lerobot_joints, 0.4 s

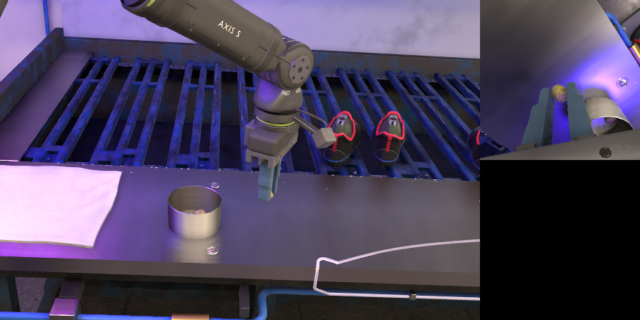R joints 53 46 74 1 60 -118, 391 -488 84, 1 2 -100, -90 43 0, 17. Camera -417 -396 567, 88 -5 -47, -2 -100 6
{"j1.pos": 53.2, "j2.pos": 46.2, "j3.pos": 73.6, "j4.pos": 1.2, "j5.pos": 60.4, "j6.pos": -118.1, "grip.pos": 15}

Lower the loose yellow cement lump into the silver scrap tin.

{"j1.pos": 46.5, "j2.pos": 38.9, "j3.pos": 86.2, "j4.pos": 2.6, "j5.pos": 55.9, "j6.pos": -112.8, "grip.pos": 0}
